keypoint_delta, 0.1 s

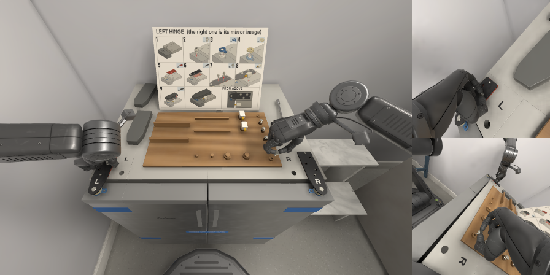R 212 423 298, -9 100 -1, -99 -9 -9, 2, tips 18 34 106, 18 57 108, 6 44 64, -10 41 57, -22 41 52. L -312 458 282, -1 100 6, 94 3 -34, 1, tips 18 -34 106, 19 -56 108, 6 -43 69, -10 -41 61, -21 -40 55. Base. Head 0 43. Camera 464, 0 76 65, 100 0 0

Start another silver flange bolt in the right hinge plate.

R517491501495500497506501489t501510495i502490494m500500500r500500500l500500499 L500500500495499501503500498t500498498i501504498m500500501r500500500l500500500 B500500500
